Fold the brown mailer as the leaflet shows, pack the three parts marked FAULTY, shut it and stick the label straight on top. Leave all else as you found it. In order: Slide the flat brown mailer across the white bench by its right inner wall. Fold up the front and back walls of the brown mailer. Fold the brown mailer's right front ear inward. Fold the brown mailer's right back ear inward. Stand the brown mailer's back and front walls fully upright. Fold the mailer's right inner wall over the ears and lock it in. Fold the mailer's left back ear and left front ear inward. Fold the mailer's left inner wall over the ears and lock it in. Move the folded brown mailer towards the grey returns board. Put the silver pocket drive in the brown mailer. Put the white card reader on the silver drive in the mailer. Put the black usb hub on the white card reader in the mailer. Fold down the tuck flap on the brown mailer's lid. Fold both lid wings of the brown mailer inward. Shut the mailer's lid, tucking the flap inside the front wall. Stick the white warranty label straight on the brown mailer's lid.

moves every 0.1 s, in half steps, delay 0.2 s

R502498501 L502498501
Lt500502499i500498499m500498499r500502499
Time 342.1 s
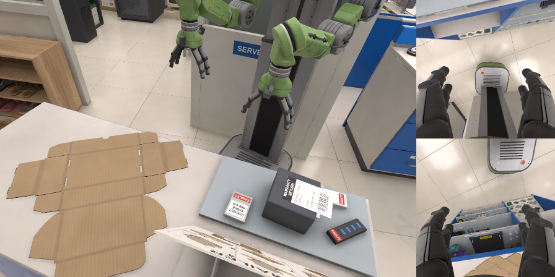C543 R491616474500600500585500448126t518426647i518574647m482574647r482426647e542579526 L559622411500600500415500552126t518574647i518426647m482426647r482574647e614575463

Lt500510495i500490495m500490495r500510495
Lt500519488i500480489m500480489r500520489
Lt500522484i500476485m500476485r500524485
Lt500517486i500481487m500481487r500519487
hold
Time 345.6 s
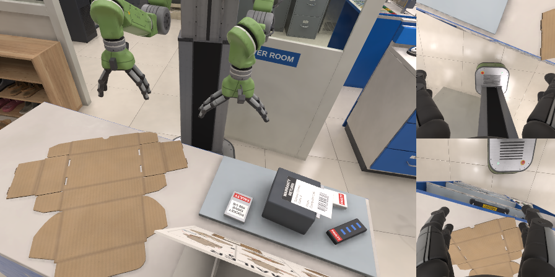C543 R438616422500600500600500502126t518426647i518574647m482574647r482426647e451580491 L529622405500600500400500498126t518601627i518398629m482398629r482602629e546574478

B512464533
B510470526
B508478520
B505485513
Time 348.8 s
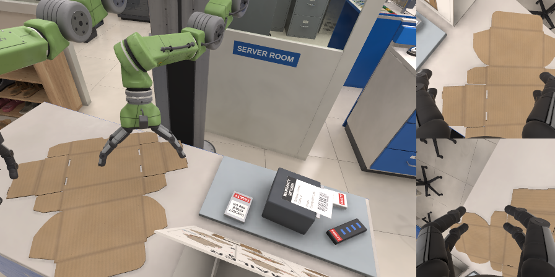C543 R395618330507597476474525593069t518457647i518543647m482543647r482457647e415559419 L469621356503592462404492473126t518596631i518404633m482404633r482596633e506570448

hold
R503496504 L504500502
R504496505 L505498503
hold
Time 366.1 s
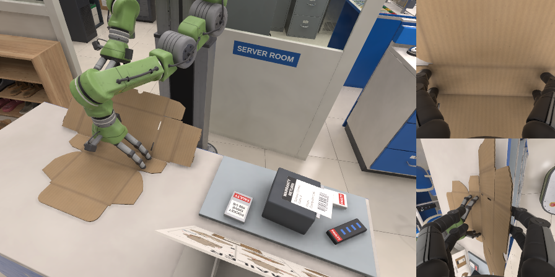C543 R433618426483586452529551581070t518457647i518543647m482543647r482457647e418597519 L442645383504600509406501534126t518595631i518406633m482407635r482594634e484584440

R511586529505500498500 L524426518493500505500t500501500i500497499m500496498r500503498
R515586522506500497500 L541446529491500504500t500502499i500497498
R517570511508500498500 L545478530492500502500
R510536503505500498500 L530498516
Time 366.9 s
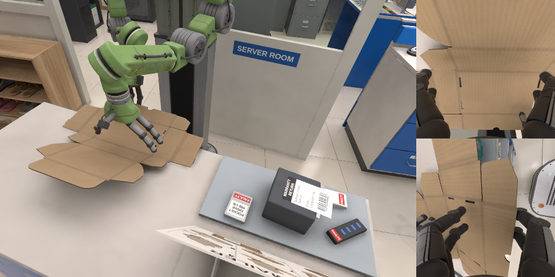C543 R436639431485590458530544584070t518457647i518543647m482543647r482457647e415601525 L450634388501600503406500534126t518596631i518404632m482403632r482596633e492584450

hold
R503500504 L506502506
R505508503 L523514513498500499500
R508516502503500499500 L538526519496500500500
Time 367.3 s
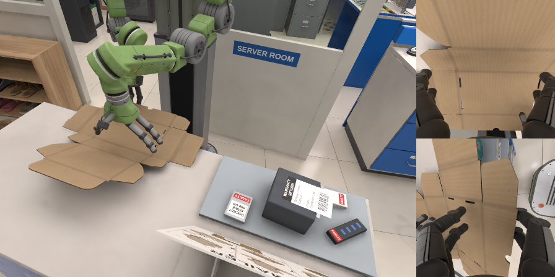C543 R436639431485590458530545584070t518457647i518543647m482543647r482457647e414601525 L451634388501600502406500534126t518596631i518404632m482403632r482596633e492584450

R510520503 L545530522496500500500
R509518505503500499500 L541532520496500498500
L530536512496500498500
R502502501 L517540507
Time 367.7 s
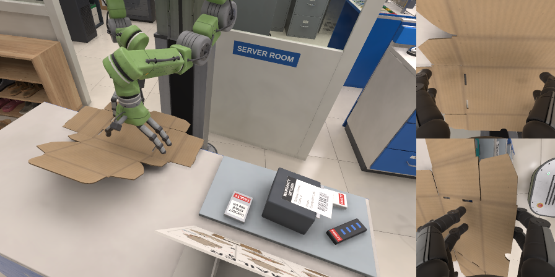C543 R437643432485590460531543585070t518457647i518543647m482543647r482457647e414602525 L459640392502600500406502534126t518596631i518404632m482403632r482596633e498589457

L507540504
L501534503
L501522503
Lm500501500
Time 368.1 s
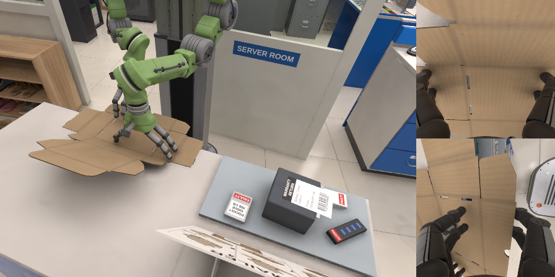C543 R438643432485590460531543585070t518457647i518543647m482543646r482457647e415602525 L460647392501600499406501534126t518597631i518404632m482403632r482597632e499592458

Lt500499500
hold
Lm500502501
R498498499m500499500
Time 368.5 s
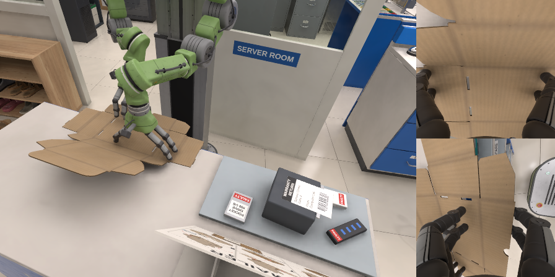C543 R438643432485590460531543585070t518457647i518543647m482543646r482457647e415602525 L461647392500600499406501534126t518597630i518403632m482403632r482597632e499592458

R496482498501498498500 Lt501499501r500498501
R493458496
R491442488 Lt500498502
R489440478 Lt500498502
R486448467i500498500 Lm500502501r500497502
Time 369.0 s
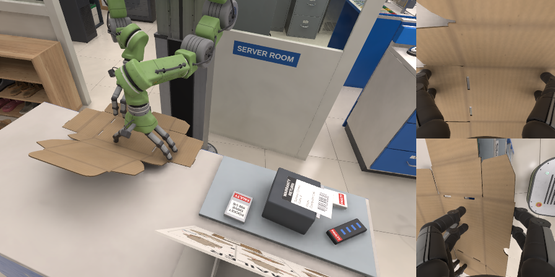C543 R437638432486590460530543585071t518457647i518544647m482544647r482457647e415601524 L460646392500600499406500534126t519596631i518404632m482403632r482597632e499592458

R485458457m500497500
R482476449i500496500m500495500
R480494441i500494500m500493500
R482514442m500492500
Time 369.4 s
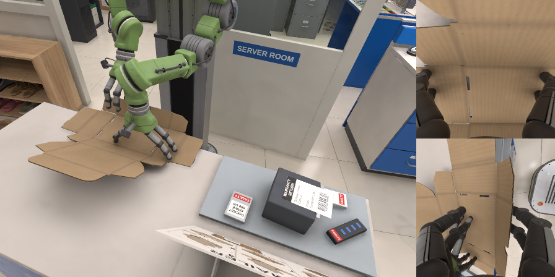C543 R434629425486591460530542585074t518457647i518547647m482547647r482457647e419600516 L460646392500600499406500534126t519596632i518404632m482403632r482598632e499592458

R482528449i500492499m500491500 Lm500502501r500496502
R487530465500500500500m500492500
R494522483i500495500
R497512494m500494500 Lr500496502
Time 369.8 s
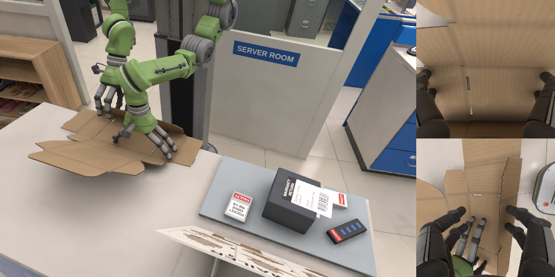C543 R431631414487591461530542586069t518457647i518542646m482543646r482457647e421600509 L460647392500600499406501533126t519596631i518404632m482403632r482597632e499592458

Lt499499501
R503494511
R511472534
R507476554505500498500i500498500
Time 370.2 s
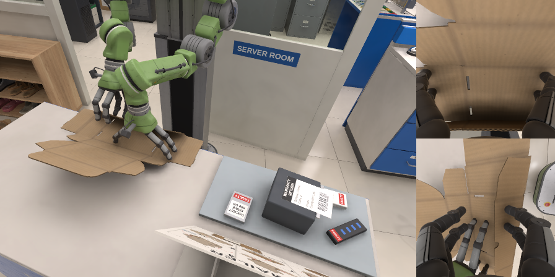C543 R431631414487591461530541586068t518457647i518541646m482542646r482457647e421600509 L460647392500600499406500533126t518596631i518404632m482403632r482597632e499592458

R493502567514500496500
R463526559527500492500i500502500m500499500 Lt500498500
R434538546539500487500i500503500m500501500
R414540535545500484500m500504500
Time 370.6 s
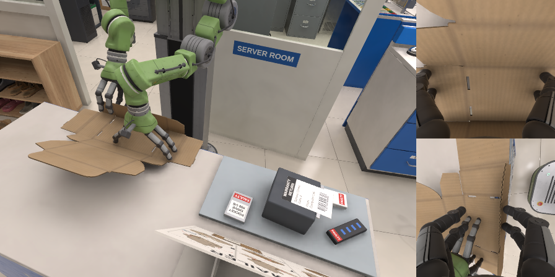C543 R429630426489595469531533589067t518457647i518540646m482538646r482457647e419599515 L460647392500600499406500533126t518596631i518403632m482403632r482597632e499592458

R414540532546500482500m500504500
R439528523534500489500
R474512511516500495500m500502500
Lt500499502r500496503
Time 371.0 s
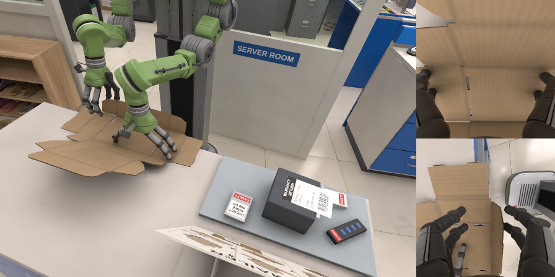C543 R414638433500600496533503594069t518457647i518542646m482542646r482457647e419594509 L460647392500600499406500533126t518595631i518403632m482403632r482597632e499592458

hold
Lr500495503
R493494487499500502500
R482488470
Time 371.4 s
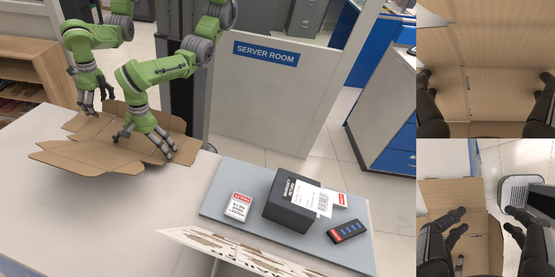C543 R412638434501600500533499594069t518457647i518542646m482543646r482457647e419594508 L460647392500600499406501533126t518596631i518404632m482404632r482597632e499592458

R479484456
R487486449
R499490447
R513492448502500501500m500498500 Lr500494503
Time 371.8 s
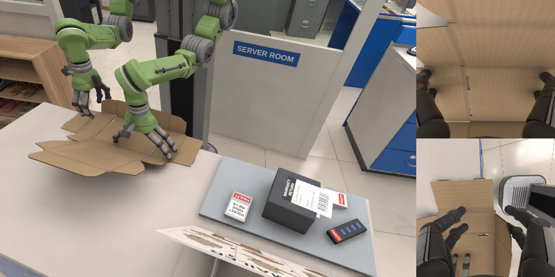C543 R409636426501600500533500594069t518457647i518542646m482545646r482457647e418592500 L460647392500600499406500533126t518596631i518404632m482403632r482597632e499592458

R524496452m500497500
R533500457503500499500
R541504468
R548504476501502498500m500497500 Lr500495503
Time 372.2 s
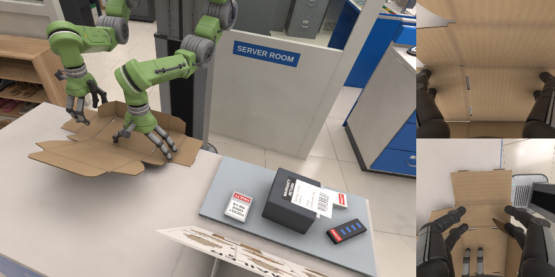C543 R413635416500600502533498594069t518457647i518542646m482545646r482457647e418590489 L460647392500600499406500533126t518596632i518403632m482403632r482596632e499592458

R553506491m500497500
R554508502
R551512515500500500500 Lt500499500
R546512523
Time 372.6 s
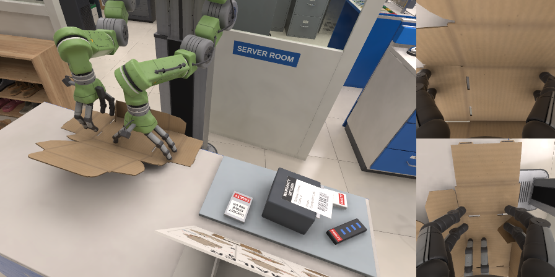C543 R422636413501600503533497594069t518457647i518542646m482542646r482457647e421591486 L460647392500600499406500533126t518596632i518403632m482403632r482597632e499592458

R531510522
R514506512m500501500
R504502505m500502501
R503502504 Lt500500501
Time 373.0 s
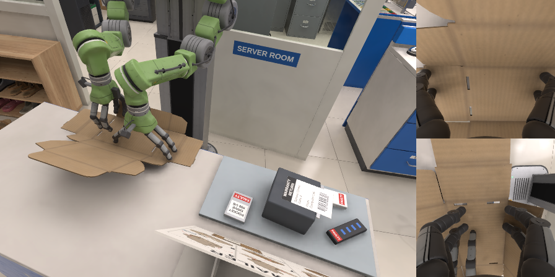C543 R430638417501600503533497594069t518457647i518542646m482540646r482457647e422593490 L460647392500600499406500533126t518596631i518403632m482403632r482597632e499592458

Rm500503500
hold
R484494491m500503500 Lm500503502
R462486477
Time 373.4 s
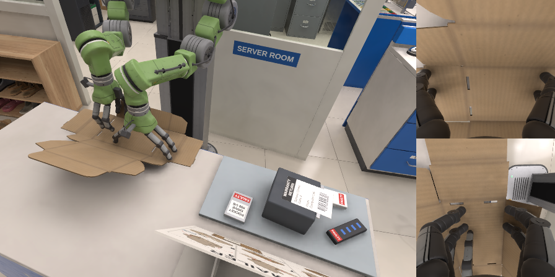C543 R430639418501600503533497594069t518457647i518542646m482541647r482457647e422593490 L460647392500600499406500533126t518596631i518403632m482403632r482597632e499592458

R443484475m500503500
R434488487m500502500 Lt500499501i500501501
R434490507497500501500m500500499
R440492526496500503500m500499500
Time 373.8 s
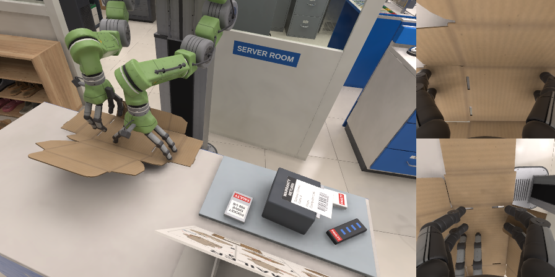C543 R420636414501600503533497594069t518457647i518542646m482544647r482457647e420591487 L460647392500600499406500533126t518596631i518403632m482403632r482597632e499592458

R459494528 Li500501501r500494504
R483496514499500502500
Lt500499500
R501502498
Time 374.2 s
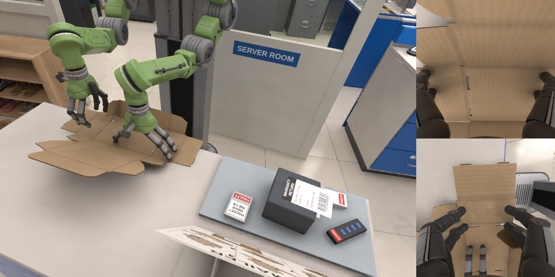C543 R411635418501600501533499594069t518457647i518542646m482543647r482457647e418591491 L460647392500600499406500533126t518596632i518403632m482403632r482597632e499592458

Li500502501
hold
R475500500508500498500 Lm500504502
R431504501523500492500
